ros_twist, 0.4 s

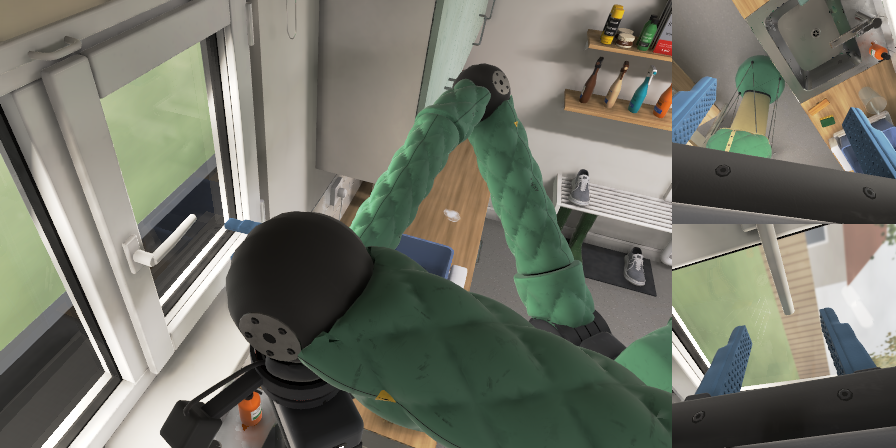R 689 -520 1699, 69 -72 -7, 3 -8 100, 60. L 735 -95 1838, 0 0 -100, 0 -100 0, 110. Camera 806 83 2261, -34 -68 -65, -91 41 5

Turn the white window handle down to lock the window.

right_twist: {linear: {x: 0.036, y: -0.032, z: -0.001}, angular: {x: -0.15, y: -0.06, z: 0.06}}
right_gripper: {position: 0.060}
left_twist: {linear: {x: -0.001, y: 0.000, z: 0.001}, angular: {x: 0.00, y: 0.00, z: 0.00}}
left_gripper: {position: 0.110}
